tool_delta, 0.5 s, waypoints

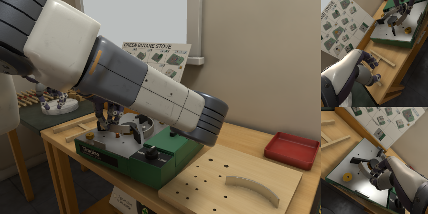R -168 287 639, 1 100 2, 54 -2 84, 0, tips 15 38 124, 24 53 125, 6 54 125, -10 43 56, -22 42 51. L -407 269 787, 0 100 -1, -93 0 -36, 24, tips 15 -28 124, 24 -67 125, 6 -67 125, -10 -40 66, -22 -39 60. Base. Camera 1186, -1 34 94, 100 3 0

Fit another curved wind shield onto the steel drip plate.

R500499513501499501499t502514495i498493497m500493496r500500500l501498502 L501499499500500500501t500500500i500501501m499500500l500500500 B500500500
